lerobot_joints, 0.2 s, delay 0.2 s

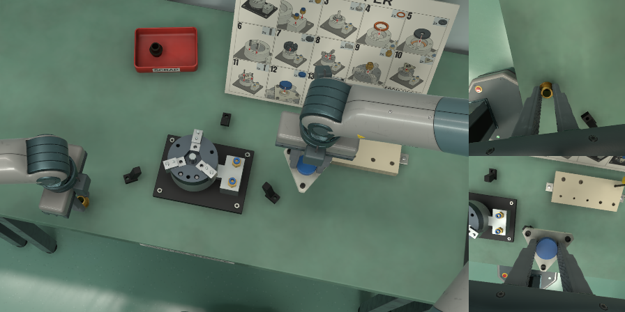R joints 120 32 -117 120 -72 69 83, 502 -136 202, 0 0 -100, -8 -100 0, 37. L joints 93 62 -113 135 76 -74 -20, 419 302 36, 0 0 -100, 100 -8 0, 20. Torso joints 680. Base. Camera 119 -40 1328, 32 3 -95, 13 -99 1
{"right_j1.pos": 120.2, "right_j2.pos": 32.3, "right_j3.pos": -117.4, "right_j4.pos": 120.4, "right_j5.pos": -72.4, "right_j6.pos": 69.2, "right_j7.pos": 83.0, "right_grip.pos": 29, "left_j1.pos": 93.1, "left_j2.pos": 62.0, "left_j3.pos": -113.3, "left_j4.pos": 134.7, "left_j5.pos": 76.2, "left_j6.pos": -74.4, "left_j7.pos": -20.1, "left_grip.pos": 16, "t1.pos": 679.6, "forward.pos": 0.0, "left.pos": 0.0, "turn_left.pos": 0.0}

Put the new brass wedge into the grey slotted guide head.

{"right_j1.pos": 120.3, "right_j2.pos": 32.4, "right_j3.pos": -117.3, "right_j4.pos": 120.4, "right_j5.pos": -72.1, "right_j6.pos": 69.3, "right_j7.pos": 83.0, "right_grip.pos": 0, "left_j1.pos": 103.8, "left_j2.pos": 62.3, "left_j3.pos": -109.0, "left_j4.pos": 136.7, "left_j5.pos": 89.4, "left_j6.pos": -80.7, "left_j7.pos": -21.0, "left_grip.pos": 0, "t1.pos": 678.2, "forward.pos": -0.1, "left.pos": 0.0, "turn_left.pos": 0.0}
